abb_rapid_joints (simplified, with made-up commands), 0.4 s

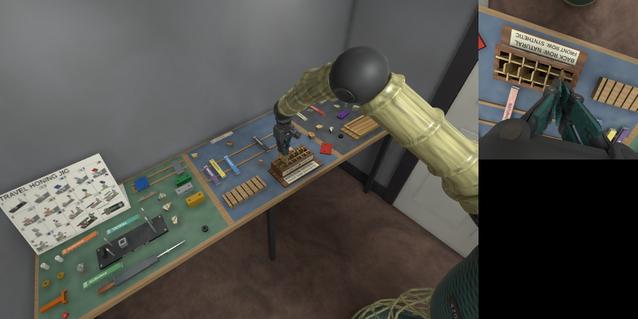R joints 131 5 -43 99 40 -46 -19, 651 -618 149, 0 0 -100, 71 70 0, 3. Torso joints 639. Base. Camera 590 233 954, 23 -67 -71, -97 -21 -11
MoveAbsJ [131.5,5.0,-43.4,99.5,40.3,-46.5,-19.4], v10, fine, tool0;
g_MoveTo 3.3;
Set_torso [639.3];
Set_base [0.0,0.0,0.0];

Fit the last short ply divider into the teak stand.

MoveAbsJ [131.2,5.3,-43.0,99.6,40.5,-45.9,-19.5], v20, fine, tool0;
g_MoveTo 0.0;
